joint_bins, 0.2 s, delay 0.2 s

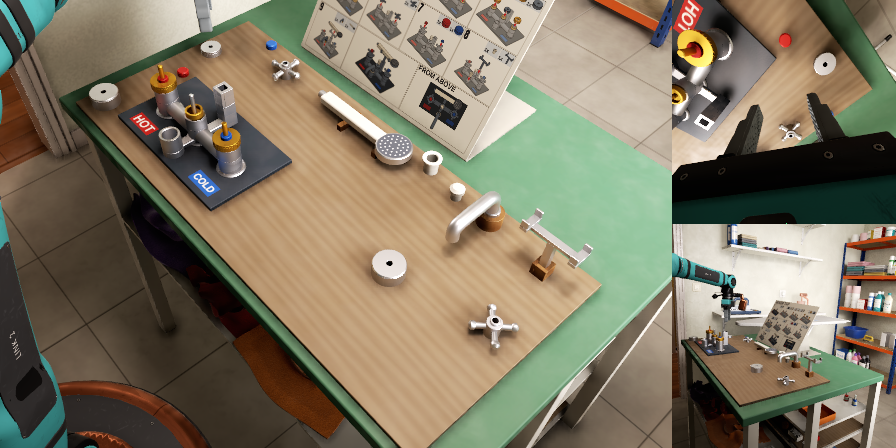R joints -35 9 88 0 82 66, 628 401 143, 0 -1 -100, 50 86 -1, 54. Camera 198 -506 790, 39 49 -78, 79 -61 1

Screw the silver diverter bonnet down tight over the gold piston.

125 135 130 127 120 110 125
